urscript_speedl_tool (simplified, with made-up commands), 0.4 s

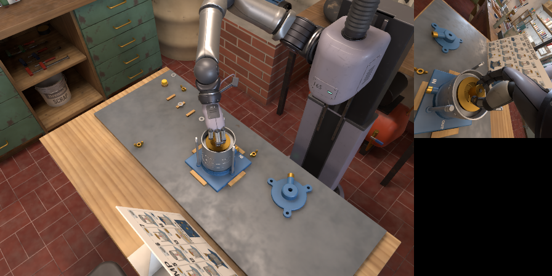R 12 737 593, 0 100 2, 18 2 -98, 25, tips 12 21 104, 20 58 105, 6 59 105, -8 34 54. Base. Camera 1755, -2 78 62, 100 3 0

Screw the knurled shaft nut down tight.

speedl(in_tool([-0.002, 0.002, 0.000, -0.02, 0.00, -1.95]), a=5)
rq_move(175)
set_thumb([0.000, 0.000, 0.000])
set_index([0.000, 0.000, 0.000])
set_middle([0.000, 0.000, 0.000])
set_ring([0.000, 0.000, 0.000])
set_base([0.000, 0.000, 0.000])
